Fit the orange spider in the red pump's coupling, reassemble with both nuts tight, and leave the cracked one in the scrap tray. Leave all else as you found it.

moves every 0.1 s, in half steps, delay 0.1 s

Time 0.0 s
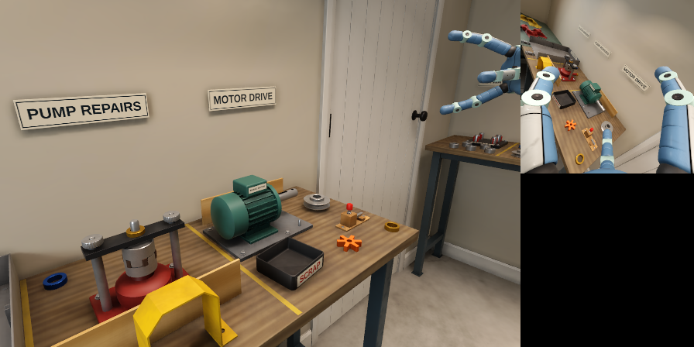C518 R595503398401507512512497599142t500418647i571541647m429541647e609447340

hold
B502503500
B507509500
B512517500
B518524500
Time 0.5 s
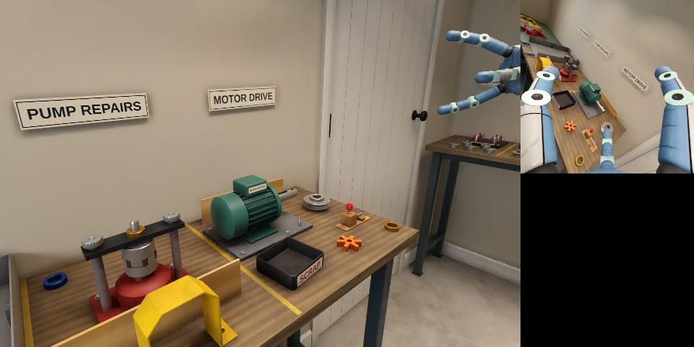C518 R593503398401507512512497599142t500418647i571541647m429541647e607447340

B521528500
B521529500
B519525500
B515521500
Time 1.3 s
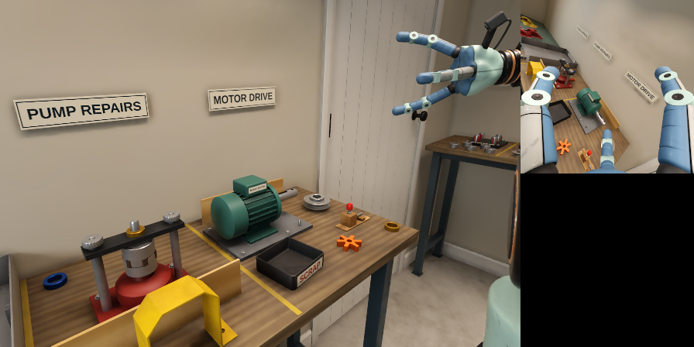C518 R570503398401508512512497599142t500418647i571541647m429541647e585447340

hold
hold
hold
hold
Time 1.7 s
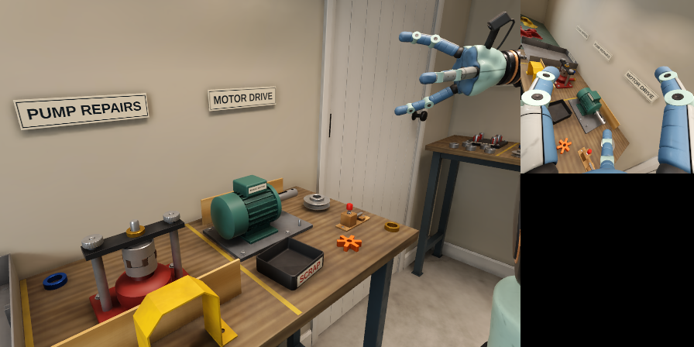C518 R571503398401507512512497599142t500418647i571541647m429541647e586447340

hold
hold
R479504496492504493500t500507500i494497500m506497500
R457508490485508486500t500512500i490494500m510494500
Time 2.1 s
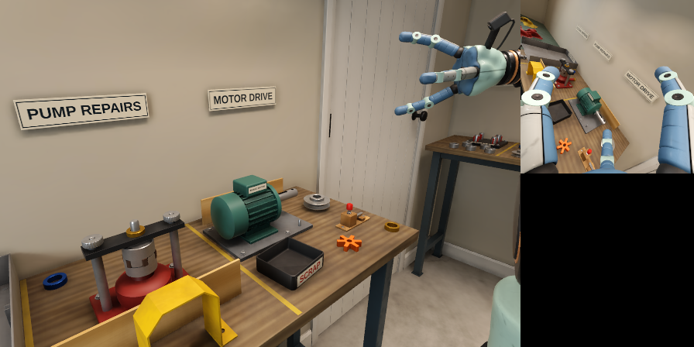C518 R571504398401508513513498599142t500418647i571541647m429541647e585447340

R432512484477512480500t500511500i490494500m510494500
R414514480471518475500t500509499i491495499m509495499
R406516478469522473500t500506500i491495500m509495500
R400518478467526473500t500505500i490495500m510495500
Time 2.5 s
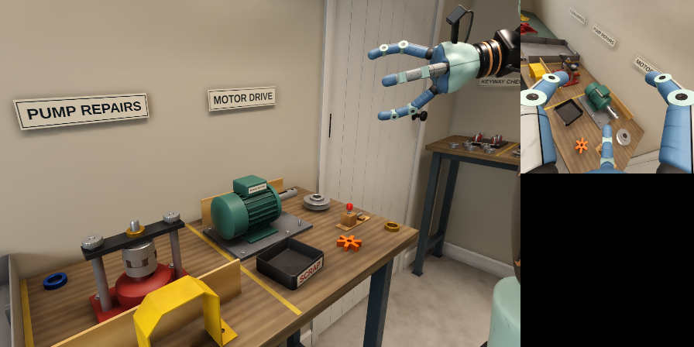C518 R555507395406527520525514596118t500433647i558533647m442533647e573440330

R399518476468528474500t500505500i490494500m510494500
R399518476471532475500t500507500i490494500m510494500
R420514480478528481500t500508500i490494500m510494500
R462506489t500508500i496498500m504498500
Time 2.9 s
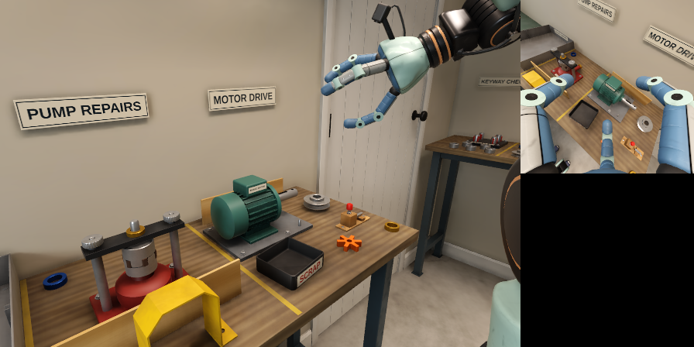C518 R533512390419550531548527583095t500440647i546527647m454527647e558435306

R494502499498504497500t500508500i496498500m504498500
Rt500508500i497498500m503498500
Rt500504500i500499500m500499500
Rt500511499i482489496m518489496
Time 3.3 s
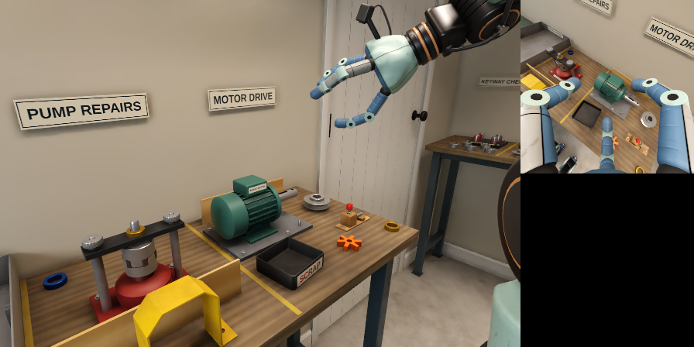C518 R531513390421553533552528580081t500450647i541524647m459524647e556435299

Rt500504500i499499500m502499500
R497500500498500501500t500520496i477487493m523487493
R488504497489500498500t500499500i507504501m493505501
R477508493478498497500m492505501
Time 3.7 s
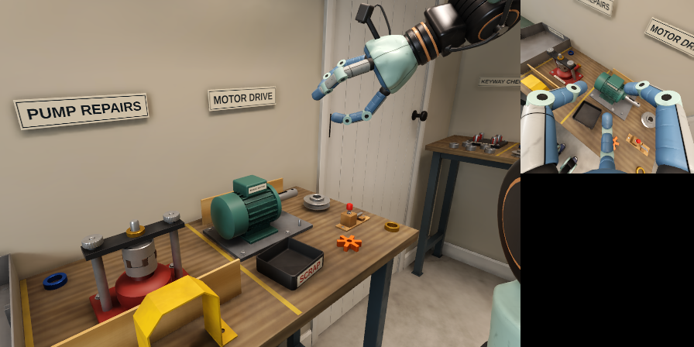C518 R531513390421552532552529580060t500459646i532518645m469518645e556435299

R464514489465500494500t500490502i513508503
R453518488453500491500
R446520485448502487500
R444522485445504484500
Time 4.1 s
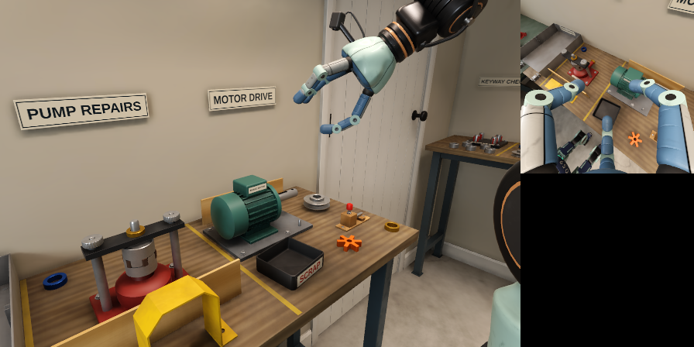C518 R522517387425564514555548568074t500455647i539522647m461523646e558435301

R441524485447506480500
R438524484449508476500
R438524484453510471500
R435524484458512464500
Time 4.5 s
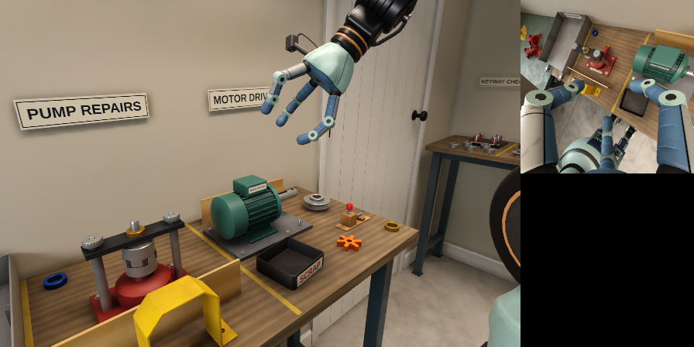C518 R509522383438577490567560543075t500454647i539523647m461523646e558436310

R431522485464516459500
R424522485472522453500
R415520487483528450500
R409516486491532452500
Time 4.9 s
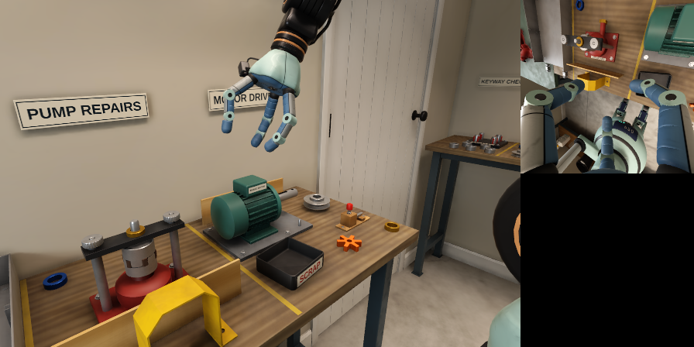C518 R494528379464590476589541520075t500454647i539523647m461523646e553438321

R401510482501538454500
R397506480510542460500
R393504478517544470500
R401506479520542477500
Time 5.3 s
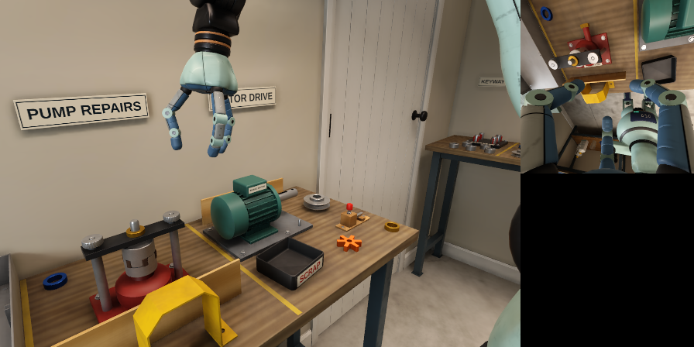C518 R473530376490598486599509493075t500454647i539523647m461523646e541443327

R424524482518536484500
R449542489513524490500
R474544495506512495500
R492534499
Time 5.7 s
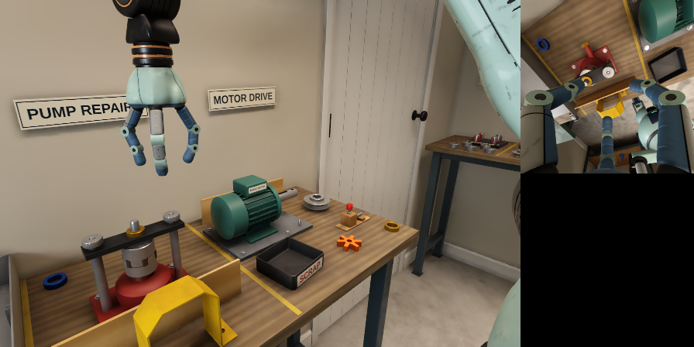C518 R458536374500600499596500471075t500454647i539523647m461523646e529448328

R500518500501502502500
hold
hold
hold
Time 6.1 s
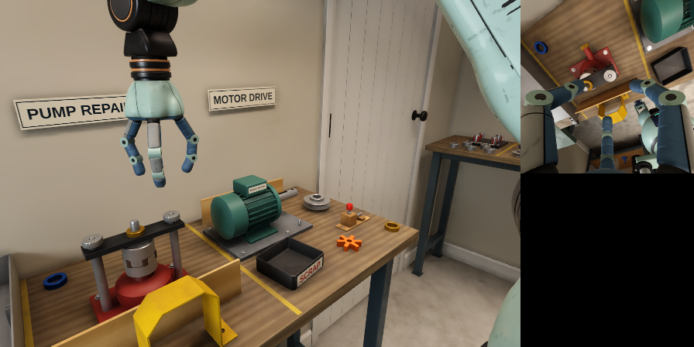C518 R458540374500600500595501470075t500454647i539523647m461523646e527449329

hold
R502516503t500512500i490494500m510494500
R504530505
R502536506500502500500t500513500i489494500m510494500
R503536508t500504499i496498499m503498499
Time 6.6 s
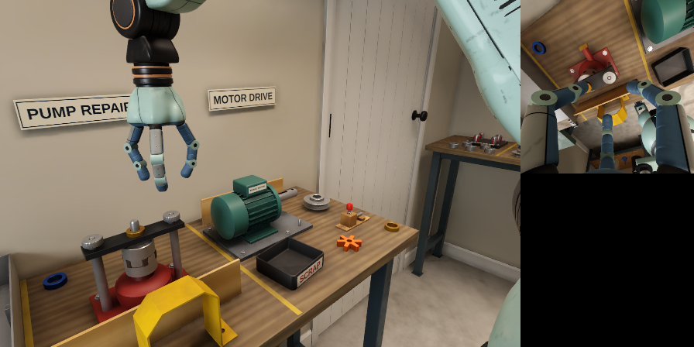C518 R458542374499600500595501470065t500460647i535520647m465520647e526449330

R503538508t500509497i489493496m511494497
R504536505t500504499i496498499m503498499
R504536505500502500500t500509498i489494497m510494497
R501534504t500500501i499500501m501499501
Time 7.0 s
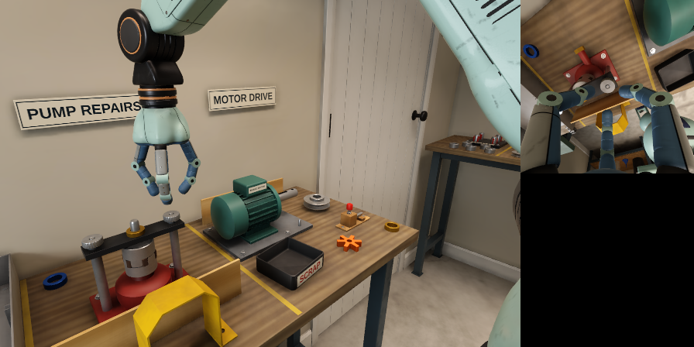C518 R459551375500600500595500469039t500472645i523513645m476514645e524451332

R501530502t500497502i504502502m498501502
R500530500t500501502i500500503m500500503
R500528500i498499501m502499501
R500522500t500505500m504498500
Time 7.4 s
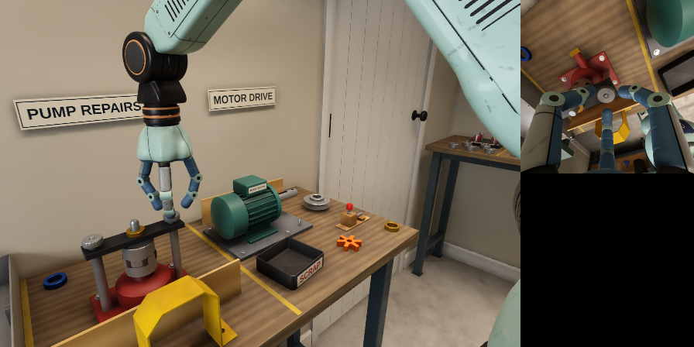C518 R459558376500600500595500468039t500472647i523514646m476514646e522453334

R500512500t500506500i495497500m505497500
R500504500
Rt500504498i495497498m505497498
Rt500509495i489494493m512493493
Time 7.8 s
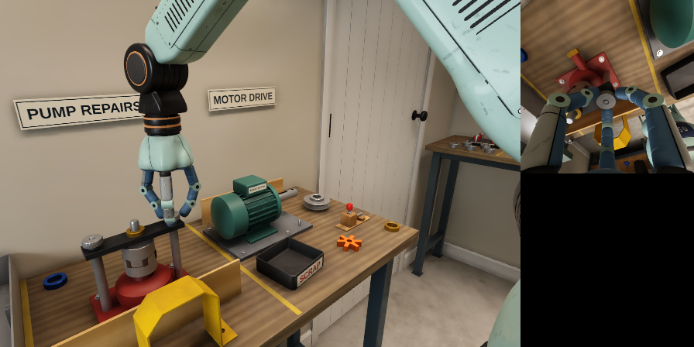C518 R459561376499600500595501468028t500478647i518511647m480512647e521454334

Rt500514492i484491490m518490489
Rt500512494i488493493m514491492
R500498500500498500500t500511495i489494494
R499498498500486500500
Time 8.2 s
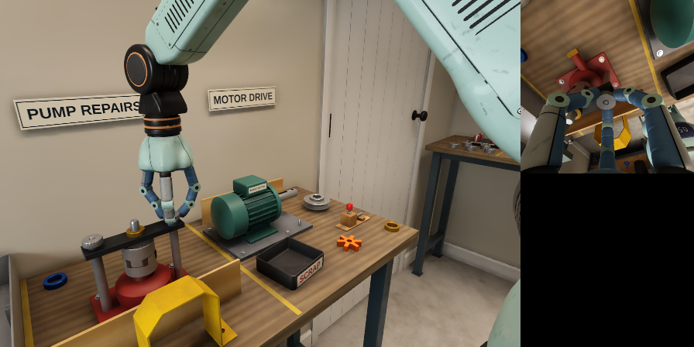C518 R459562376499600500595501468024t500480646i516509645m482511646e521454334

R499498498500472500500
R499498498502452499500
R500498497502432499500
R500498497500408500500
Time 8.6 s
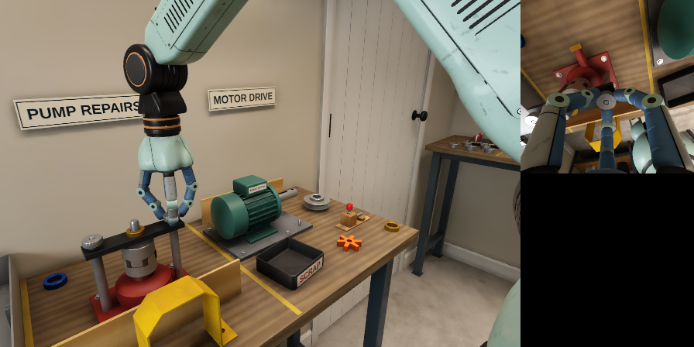C518 R459562376500600500599500490024t500480646i515510645m481510646e521454334

R502498499500392500500t500513494i487491493m516490491
R500498500501386502500t500515493i485489491m518490490
R500498500501384502500t500517492i483487489m520490488
R502498499500384500500t500516492
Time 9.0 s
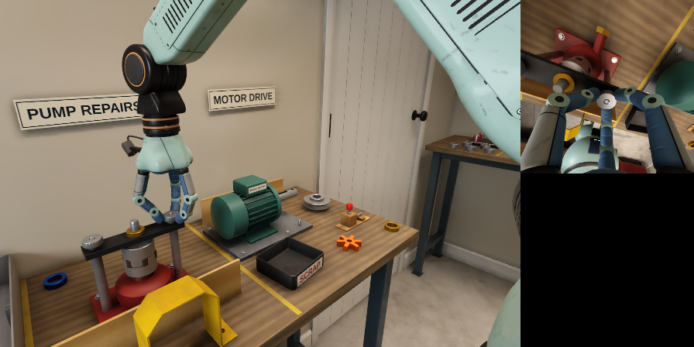C518 R459562376500600500578500563024t500480645i516511645m482509645e521454334

R502498499502384499500m520490489
R502498499503382500500
R503498500501382502500
R501498502500382500500
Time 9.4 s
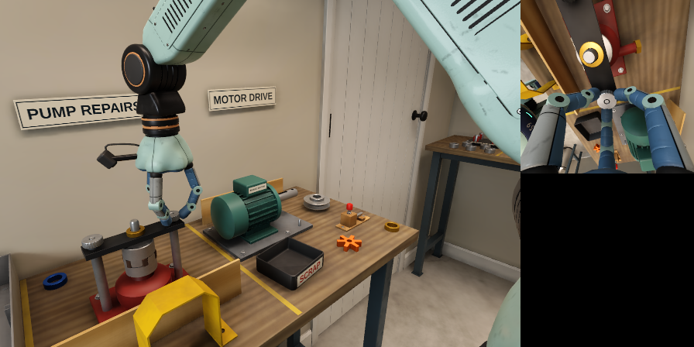C518 R458562376500600500511500599023t500480645i516510645m482509645e521454334

R501498502502380499500
R503498500502384499500
R503498500500384500500
R501498502501384502500
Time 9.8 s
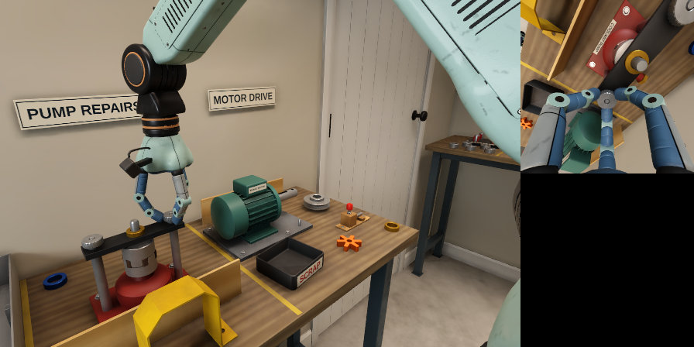C518 R459561376500600500422500562023t500480645i517510645m483510645e521454334

R501498502501382502500
R501498502503384500500
R501498502503382500500
R501498502502384499500
